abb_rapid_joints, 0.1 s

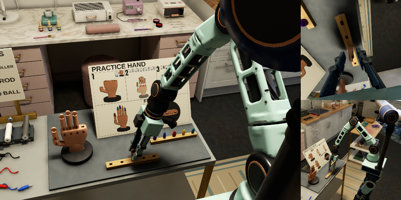R joints 3 45 22 116 11 18 -88, 445 204 78, 0 32 -95, -100 0 0, 36. Torso joints 439. Base. Camera -247 390 901, 74 -25 -63, -28 -96 5
MoveAbsJ [3.0,45.1,21.7,115.6,10.6,17.8,-87.8], vmax, fine, tool0;
g_MoveTo 35.6;
Set_torso [439.1];
Set_base [0.0,0.0,0.0];

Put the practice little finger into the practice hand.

MoveAbsJ [3.0,45.1,21.7,115.7,10.6,17.7,-87.9], vmax, fine, tool0;
g_MoveTo 0.0;
Set_base [-0.1,-0.1,0.0];
